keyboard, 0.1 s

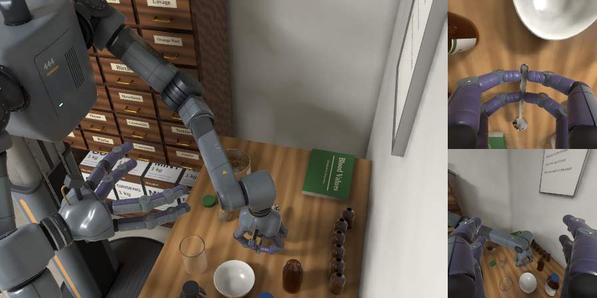R -173 583 560, 74 7 67, 67 -5 -74, 151, tips 22 -87 176, 22 87 176, -22 87 176, -22 -87 176. L 42 1058 730, 3 100 7, -94 0 33, 6, tips 22 14 155, 22 -11 156, -22 -11 156, -22 11 155. Camera 1094, -4 68 73, 100 6 0

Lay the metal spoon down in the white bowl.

L> a5 r5 s3 e3 x6
